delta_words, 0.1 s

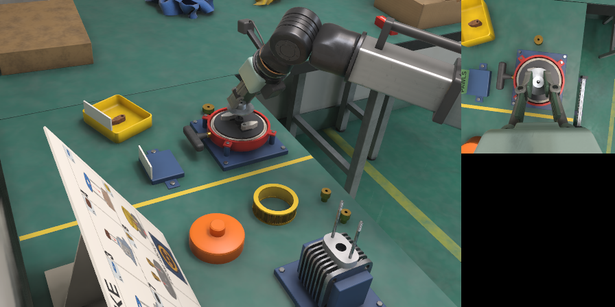R 54 540 870, -33 83 46, 82 0 58, 20. Base. Camera 643, 4 62 79, 100 -6 0

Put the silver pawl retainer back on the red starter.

R down 16 close 20 B500500500
